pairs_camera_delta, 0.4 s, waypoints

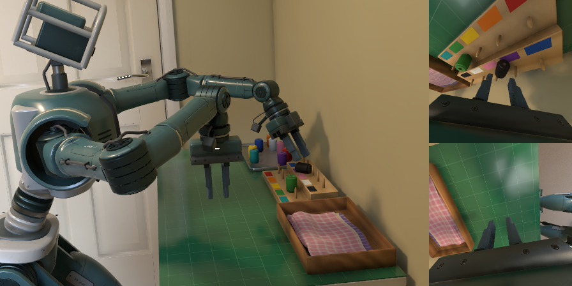R 8 109 1360, 6 96 26, -99 8 -8, 24. L 245 33 1751, 46 88 -12, 64 -23 73, 35. Base. Camera 582, -6 -97 -25

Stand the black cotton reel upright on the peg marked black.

R: position x=+0 y=+0 z=+0 | L: position x=+3 y=+37 z=+8 rotation rx=+0.0 ry=+0.1 rz=-0.1
